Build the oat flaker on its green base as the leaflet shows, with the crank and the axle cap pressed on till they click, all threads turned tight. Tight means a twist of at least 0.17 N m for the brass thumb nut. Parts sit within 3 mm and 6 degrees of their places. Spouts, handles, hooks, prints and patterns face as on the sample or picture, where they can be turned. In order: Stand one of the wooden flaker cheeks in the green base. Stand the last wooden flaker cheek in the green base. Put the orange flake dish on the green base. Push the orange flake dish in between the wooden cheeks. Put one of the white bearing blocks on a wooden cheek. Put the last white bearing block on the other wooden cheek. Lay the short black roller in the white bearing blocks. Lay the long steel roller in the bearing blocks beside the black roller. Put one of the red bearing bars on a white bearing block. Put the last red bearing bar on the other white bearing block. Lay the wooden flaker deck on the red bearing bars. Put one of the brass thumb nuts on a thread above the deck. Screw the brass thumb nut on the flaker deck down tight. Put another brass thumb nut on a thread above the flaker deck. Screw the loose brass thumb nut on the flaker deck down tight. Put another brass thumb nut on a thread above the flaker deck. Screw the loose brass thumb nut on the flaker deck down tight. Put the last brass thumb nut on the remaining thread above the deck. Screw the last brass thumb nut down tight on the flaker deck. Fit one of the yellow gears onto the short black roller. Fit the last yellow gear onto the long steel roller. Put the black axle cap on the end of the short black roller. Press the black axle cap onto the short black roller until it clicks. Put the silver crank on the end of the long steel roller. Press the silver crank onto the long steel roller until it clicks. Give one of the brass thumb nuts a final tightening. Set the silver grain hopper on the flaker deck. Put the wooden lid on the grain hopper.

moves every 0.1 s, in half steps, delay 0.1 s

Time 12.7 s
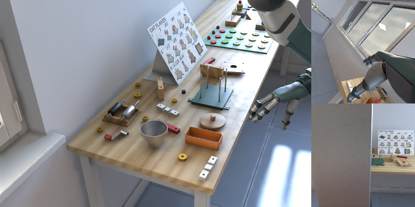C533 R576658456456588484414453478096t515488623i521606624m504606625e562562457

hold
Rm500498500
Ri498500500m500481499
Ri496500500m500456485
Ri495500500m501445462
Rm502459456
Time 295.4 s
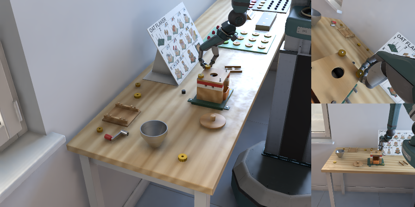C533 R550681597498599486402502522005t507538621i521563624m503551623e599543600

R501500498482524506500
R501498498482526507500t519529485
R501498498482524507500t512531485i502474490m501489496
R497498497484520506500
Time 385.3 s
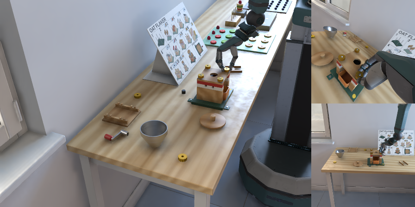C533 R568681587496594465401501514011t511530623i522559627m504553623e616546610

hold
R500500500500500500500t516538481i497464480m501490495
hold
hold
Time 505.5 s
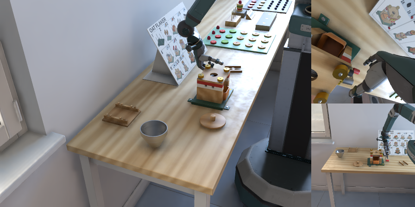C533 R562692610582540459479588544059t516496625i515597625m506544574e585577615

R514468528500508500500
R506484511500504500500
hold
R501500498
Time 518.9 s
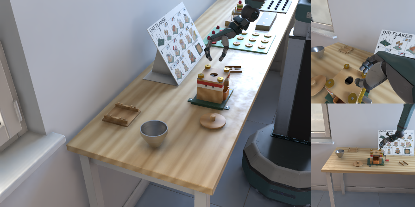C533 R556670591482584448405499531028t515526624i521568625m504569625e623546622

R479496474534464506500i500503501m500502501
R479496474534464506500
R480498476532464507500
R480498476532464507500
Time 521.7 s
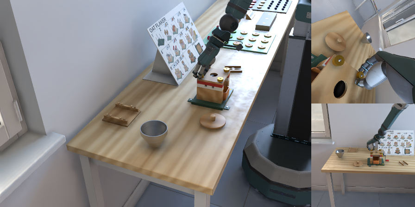C533 R540681574478595522433502426020t515526624i521562626m504559626e617560610

Rt502520495i499486496m500494497
Rt503531489i499479492m501491494
Rm501490495
Rt504531488i499479491m501489495
Rt505534486i498478490m500488495
Rt505537484i497475489m500487494
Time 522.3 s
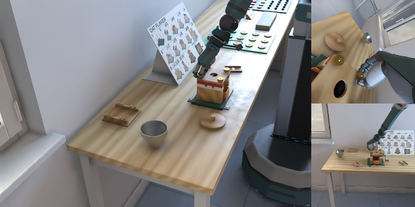C533 R540681574478595522433502426015t514528624i523559625m504558625e617560610

R500500500498502499500t506540481i497473487m501486493
R499500502493510495500
R499500502491518490500t506541480
R497498503488520486500t507541480
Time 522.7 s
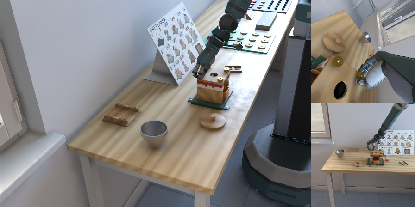C533 R540681574481596520429501429015t513529624i522559625m504558625e617560610

R497498503488522488500
R496498505487524490500
R498498506487524490500
R498498506487524490500
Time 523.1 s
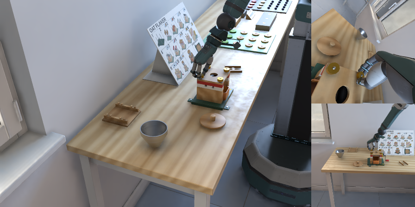C533 R540681574492599513419501442015t510529624i522558625m505559625e616560610

R497498507487526490500t512541480
R497498507486526492500
R497498507486526492500t515541480m500484492
R497498507485524494500
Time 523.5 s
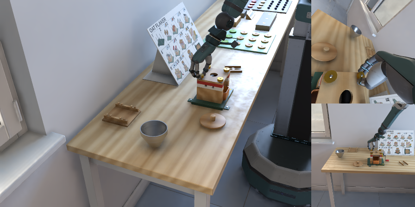C533 R540681574500600503410501457015t510529624i522557625m505560626e616560611

R498500510485524494500
R497500512483526493500
R497500512483526495500t508539481i498477488m501482492
R499500513484526496500
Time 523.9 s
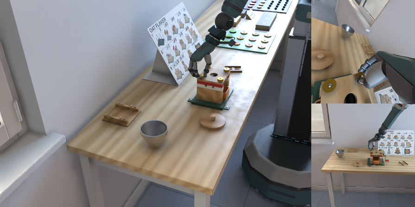C533 R540681574504600491404501474013t516530624i522556625m504560625e616560612

R499500513483526495500
R501500513482526497500
R501500513482524497500
R502500516482524497500
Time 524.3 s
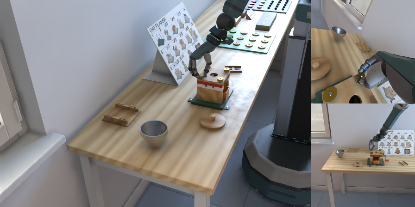C533 R539681574503597478400501491014t514529624i522556625m504561625e616560613

R502500516482524497500
R503500514484522497500
R503500514487516499500
hold
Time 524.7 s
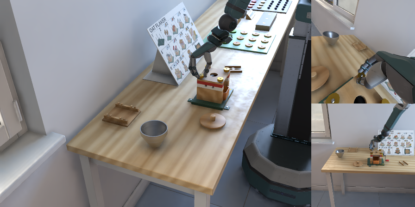C533 R539680575499594466400501505014t512529624i522556625m504561626e616559613

R502500512497506497500t513540480m500481491
hold
hold
R501498503500500500500
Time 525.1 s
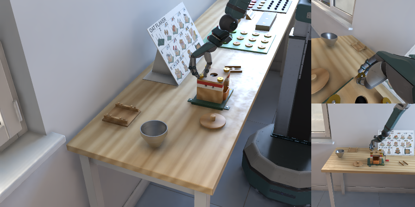C533 R539680575498593464400501507014t512530624i522557625m501561625e615559614

hold
R498498504
hold
R499500502500500500500
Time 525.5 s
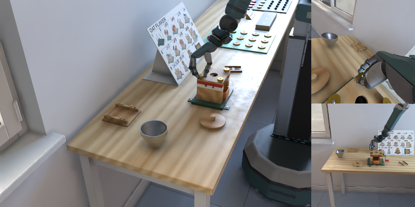C533 R540680574498593464400500506014t511530624i522556625m500561625e615560613

hold
hold
hold
R500500500500500500500
Rt514540480
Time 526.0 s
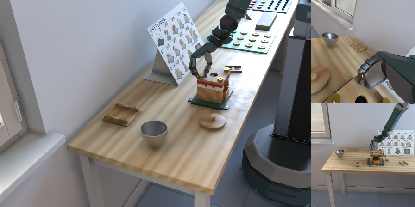C533 R540680574498594465400500506014t511530624i522556625m500561625e615560613

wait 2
Rt514539481
Rt507520494i499489495m503491496
Rt500499500i500501500m500501500
Rt500498500i500502500m499502500
Rt500496500i500504500m499505500
Rt502493500i500510500m500509500
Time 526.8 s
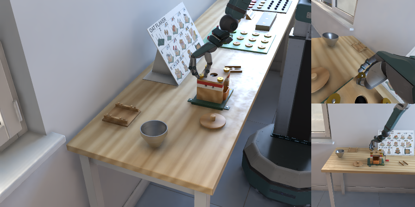C533 R540681574498594465400499505017t511528624i522558625m499562625e615560613

Rt504494500i499512500m503507500
Rt503498500i499508500
Rt502502500i499502500m503500500
Rm503499500
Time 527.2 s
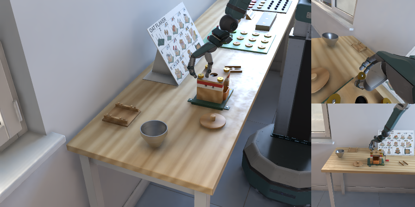C533 R540681574498593465400500506033t514522624i521570625m501570625e615560613

hold
hold
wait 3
R499498502
R501488507499502497500
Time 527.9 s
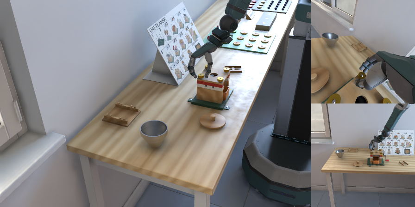C533 R540680574498593465400500506029t514524624i521569625m504569625e615560613

R502478512500504496500
R501476509499504497500
R500482504
R499488502
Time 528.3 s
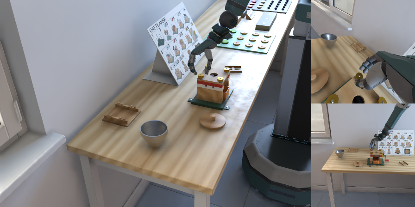C533 R540677576499593464400502508029t514524624i521569625m504569625e617557615

hold
R500500500
hold
hold
hold
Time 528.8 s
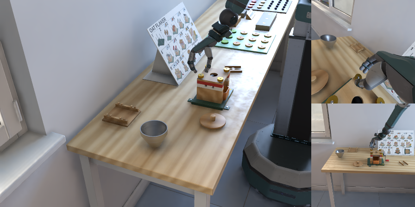C533 R540675576499593464400502508029t514524624i521569625m504569625e618556615

Rt501498501i500504501m500501500
Rt500485502i500519500m500511501
Rt500463498i500539494m500531498
Rt500449487i500546487m500546491
Rt500458483i500538484m500547483
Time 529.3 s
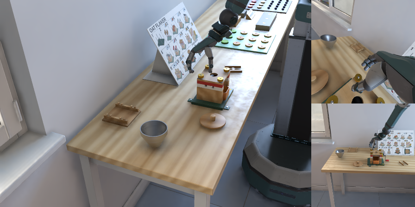C533 R540675576499593464400502508078t515500625i521597623m504590625e618556615

Rt499474483i500525486
Rt500490491i500512492m500516490
Rt501495495
Rt501498498
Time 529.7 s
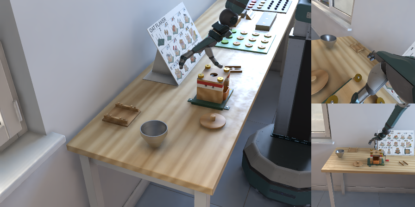C533 R540675576499593464400502508096t515465607i521629607m504629609e618556615

R492494492504496500500t500507507i500488510m500489510
R479486478510488502500t500512510i500488510
R462486462516478504500i500487509m500488509
R449496446522470505500t500509505i500494504
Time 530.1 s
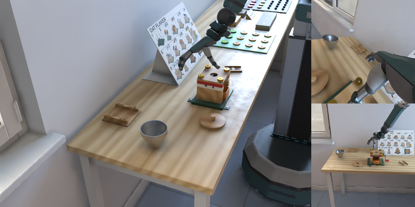C533 R537674573500595468400501502096t515472614i521619616m504620617e617556614

R441510438524464506500i500495503m500494503
R438522435526462506500t500504502i500497502
R441528434523462508500t500501501i500499500m500500501
R444532437523464508500t500501500i500493503m500496501
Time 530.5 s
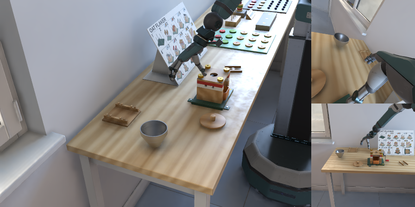C533 R524677561503599487403499475096t515480618i521613620m504614621e613568609

R453532447518470508500t500495498i500500501m500499501
R465524459513478505500t500501500i500502499m500499500
R480514476507486503500t500515505i500494502m500495502
Rt500503502i500501500m500501500
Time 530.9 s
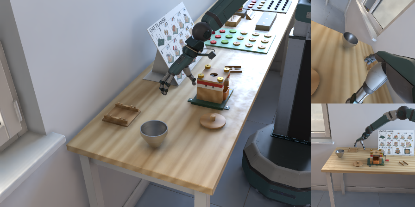C533 R515683551501600500410501456096t515479618i521612620m504612621e608587603

R499502497t500505502i500495502m500498501
Rt500494498i500504499m500503499
R500500500
B503500500
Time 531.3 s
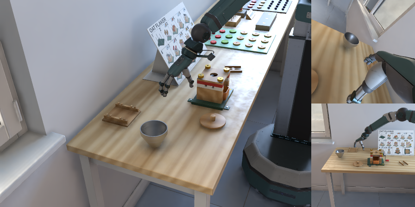C533 R514683550500600500411500455096t515484620i521611621m504612622e608590602

Ri500501499 B513500499
B526500499
B540500499
R497504497500500500500 B550500498
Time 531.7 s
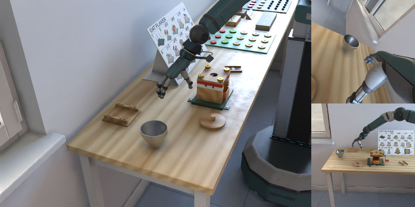C533 R511683544500600500411500455096t515481619i521613620m504613621e606590598

B557500498
R500500500 B561500498
B562500498
B559500499
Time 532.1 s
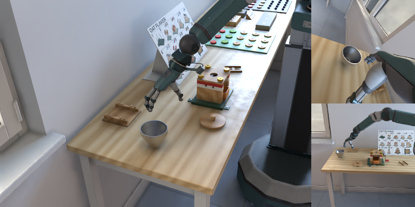C533 R500683522500600500411500455096t515481619i521613620m504613621e595590577

B552500499
B543500499
B531500499
B517500500
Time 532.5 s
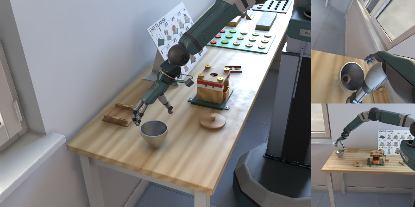C533 R490683503500600500411500455096t515481619i521613620m504613621e585590556

hold
hold
hold
hold
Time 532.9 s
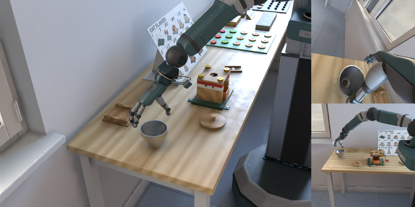C533 R489683502500600500410500456096t515481619i521613620m504613621e583590553

hold
hold
hold
hold
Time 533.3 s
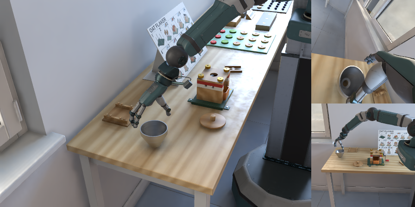C533 R489683501500600500411500455096t515481619i521613620m504613621e583590553

R504518502
R507536505
R507544505
R504544502
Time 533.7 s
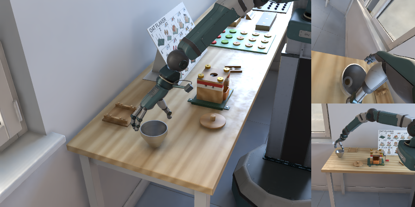C533 R490688502500600500411500455096t515481619i521613620m504613621e583591553

R502536501
R502526501
R500512500
hold
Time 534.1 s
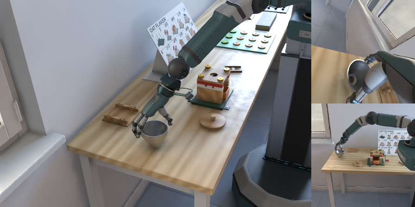C533 R490695502500600500411500455096t515481619i521613620m504613621e582597552

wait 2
Rt500505503i500495503m500495503
hold
Rt500506503i500495503m500495503
Rt500506503i500494503m500495502
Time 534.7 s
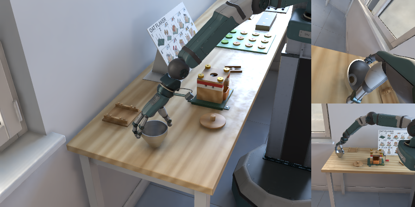C533 R490695502500600500411500455096t515484621i521610622m504610624e582597552

Rt500505502m500495501
Rt500504501i500495502m500495500
Rt500498500i501500500m500495500
Rm500495500
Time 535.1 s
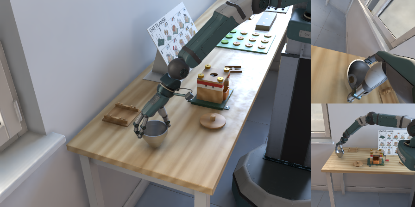C533 R490695502500600500411500455096t515488623i521605624m504603625e582597552

Ri500501500m500495500
Rm500499500
Rt501510503i499496501m500499500
Rt500515504i499493502m500497500
Rt500517505i500491503m500494501
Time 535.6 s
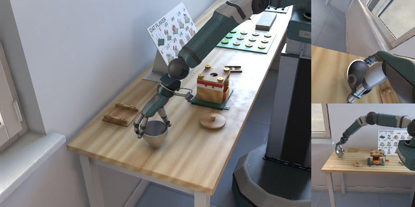C533 R490695502500600500411500455096t515487622i521604625m504601625e582597552

Rm500493501
Rt500514504i500491503
Ri499490503
hold
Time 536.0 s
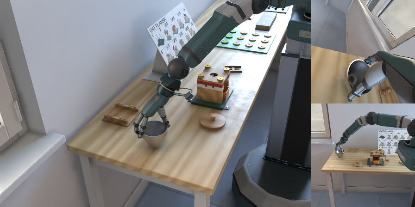C533 R490695502500600500411500455096t515489623i522605625m504601625e582597552

hold
R502478505
R506456516500502500500
R521450548500504500500
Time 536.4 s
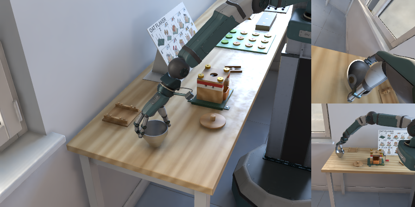C533 R490693502500600500410500455096t515489623i521603625m504600626e582595552

R536458578500508500500
R546460591500510500500
R551460591501510498500
R556458589501510498500
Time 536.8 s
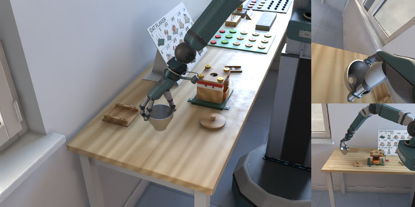C533 R497684516499600500408499460096t515489623i521603625m504600626e584575558

R559456586501510498500
R560452584501510498500t499514503
R561452582501510498500
R562452580501510498500
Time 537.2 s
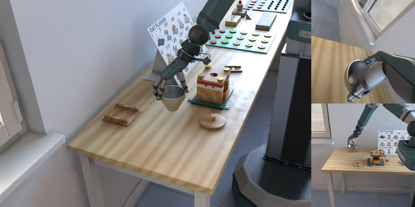C533 R510675534500600500406500467096t515489623i521603625m504600626e591556567

R562450580501510498500
R562450580500512500500
R562452580500512500500
R564456579501512498500
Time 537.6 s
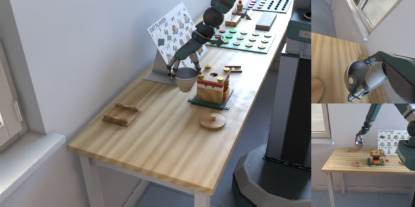C533 R523664551499600499403499475096t514489623i521603625m504600626e602541576

R568462581501514498500
R572472581501514498500
R575484579501514498500
R577504574501514498500
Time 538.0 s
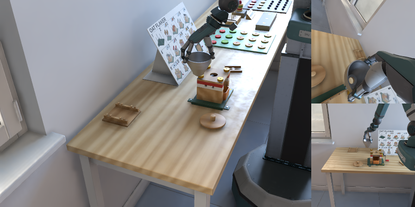C533 R538656567499600500401499485096t514489623i521603625m504600626e615531583

R574522562501514498500
R552532541501510498500
R525534524
R509522510
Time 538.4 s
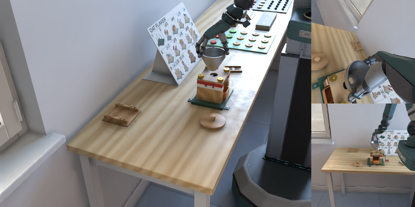C533 R553660580500600499400500494096t514489623i521603625m504600626e620528588

hold
hold
hold
R499510497499502502500
